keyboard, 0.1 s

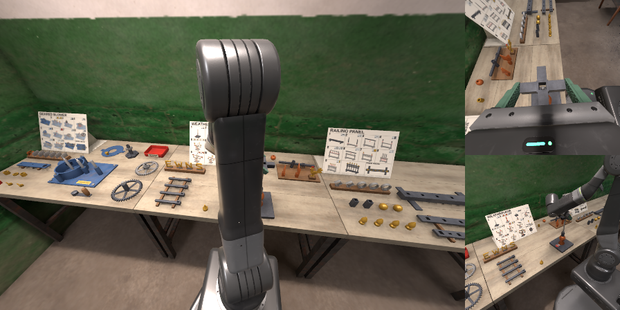R 135 436 508, 72 69 -4, -6 0 -100, 90. Base. Head 7 38. Camera 736, 0 61 79, 100 0 0

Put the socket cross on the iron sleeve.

> f17 x16
